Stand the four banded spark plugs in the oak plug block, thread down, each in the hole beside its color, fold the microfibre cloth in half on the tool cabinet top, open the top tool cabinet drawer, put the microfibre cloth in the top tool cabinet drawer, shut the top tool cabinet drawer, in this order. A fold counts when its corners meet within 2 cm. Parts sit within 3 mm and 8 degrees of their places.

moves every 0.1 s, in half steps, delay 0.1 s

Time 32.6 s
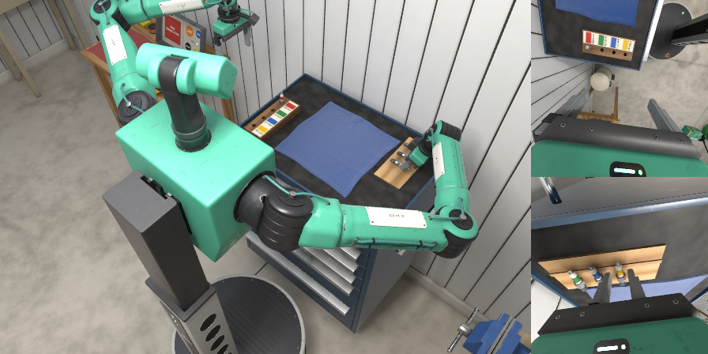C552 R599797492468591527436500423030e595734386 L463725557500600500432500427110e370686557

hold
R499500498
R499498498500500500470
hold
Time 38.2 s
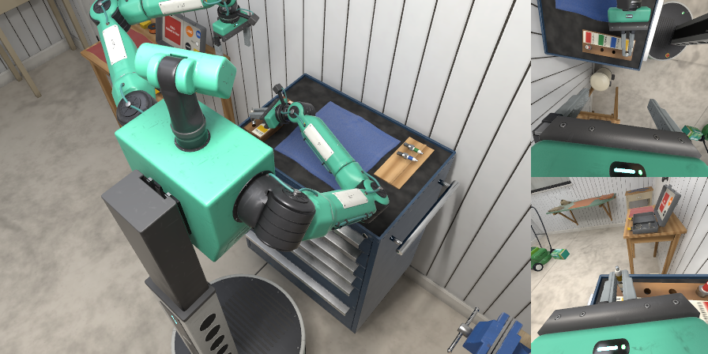C552 R471779542422541548553501585011e557767433 L462725557500600500432500427110e370686557

hold
R500500497502500499500
R499504498
R499508498
R499512498502500499500
R499514498
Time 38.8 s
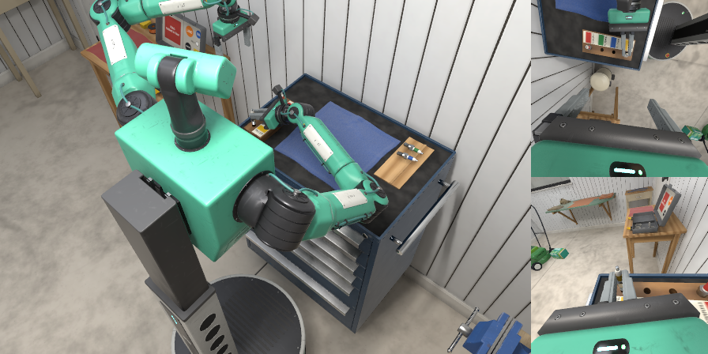C552 R471780543423542548553500585011e556767433 L462725557500600500432500427110e370686557

R499516498
R500520497
R502522496
R500520497
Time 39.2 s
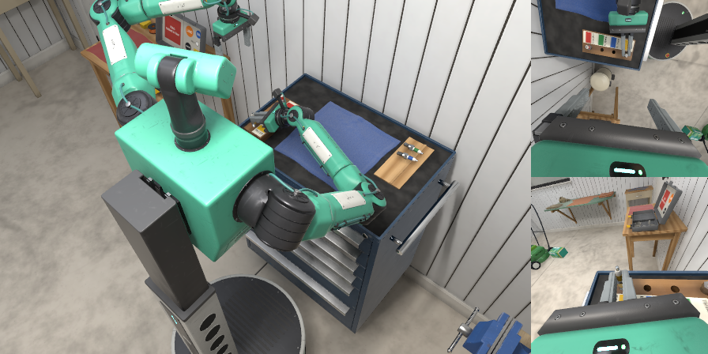C552 R471785543423542548552499585011e555769433 L462725557500600500432500427110e370686557

R500514497
R500506497
hold
hold
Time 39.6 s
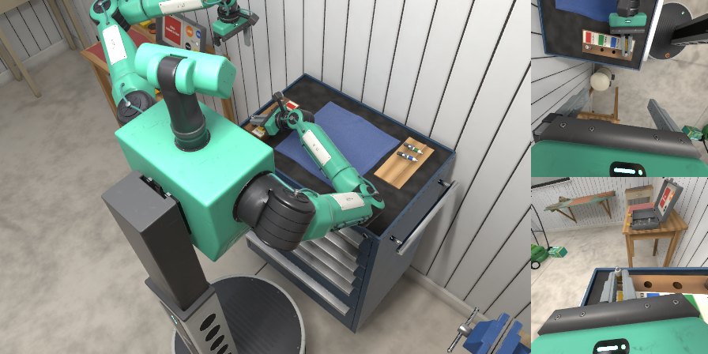C552 R471787543423542548552499585011e554771432 L462725557500600500432500427110e370686557

R500498497500500500517
hold
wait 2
R503496495
R506492492
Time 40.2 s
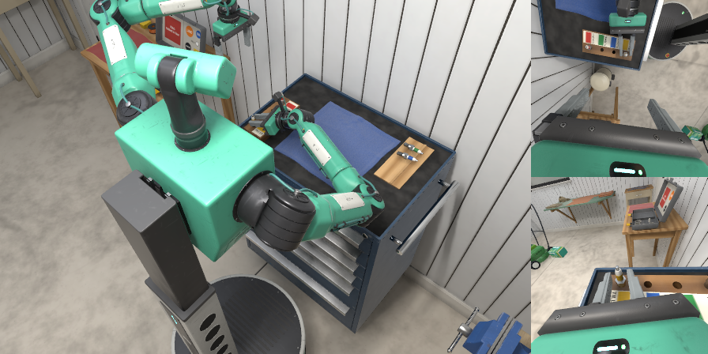C552 R471788543423542548552499585028e554771432 L462725557500600500432500427110e370686557

R515484487
R524474483
R537466475497502503503
R548460471490504503500
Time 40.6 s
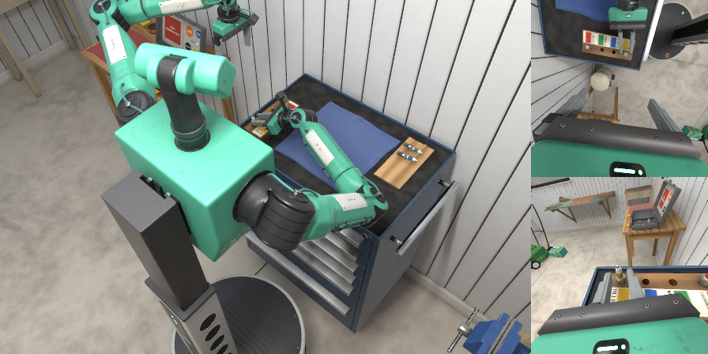C552 R474785541423542548553499585028e557769430 L462725557500600500432500427110e370686557

R561462468481510505500
R573468469471516508500
R583482468459522513500
R587492470450528518500
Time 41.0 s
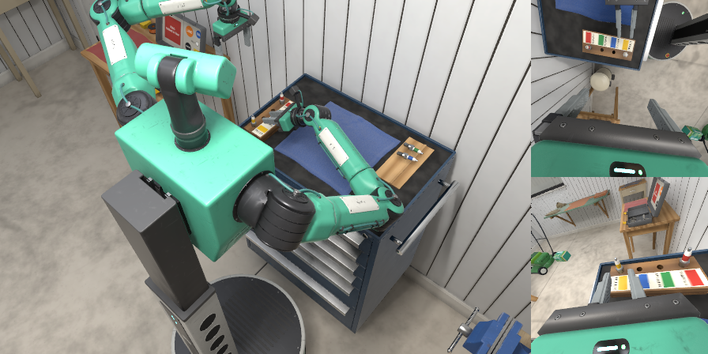C552 R487778535425545548559513580031e567764424 L462725557500600500432500427110e370686557

R590500470446532519500
R592504471444534517500
R594504469444536517500
R593504468446538516500
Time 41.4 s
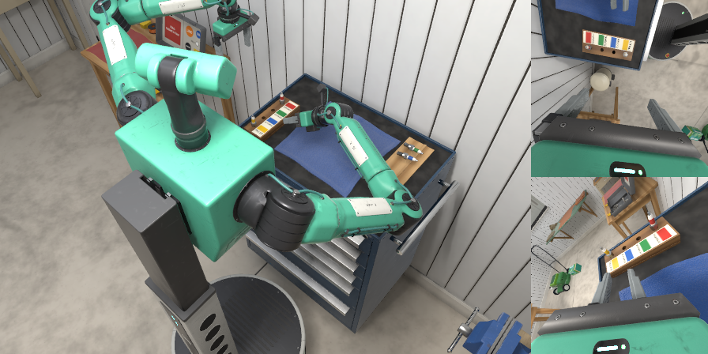C552 R506777530429554546570547554031e576758416 L462725557500600500432500427110e370686557

R594504469446540516500
R594506469449540516500
R592506471450542515500
R594506469449544513500
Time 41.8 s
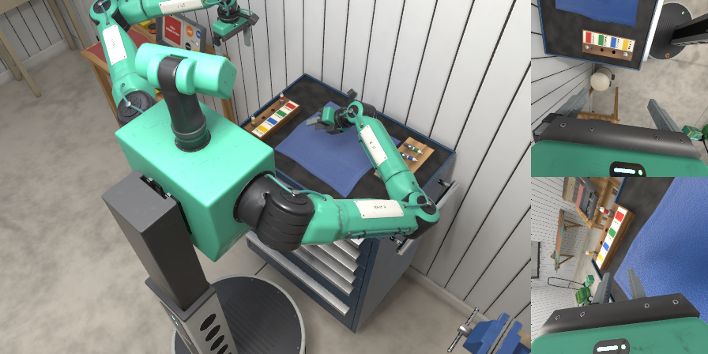C552 R525779524434562543572569510031e583751409 L462725557500600500432500427110e370686557

R592506471449544513500
R593508468452546514500
R594508469453548512500
R593508468453548512500
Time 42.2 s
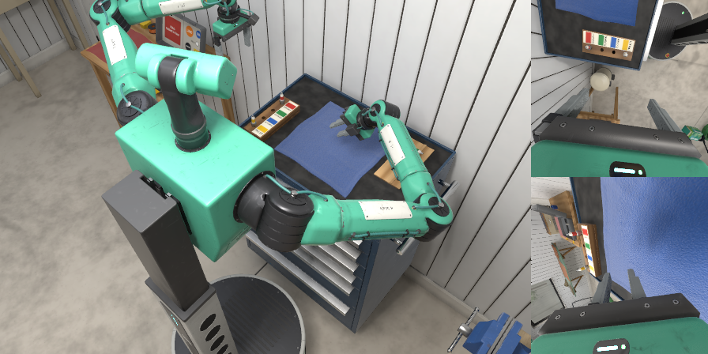C552 R543780519440570539562572467031e588744403 L462725557500600500432500427110e370687557

R594506469455550511500
R594508469456552510500
R592508471458552509500
R593510468458552509500
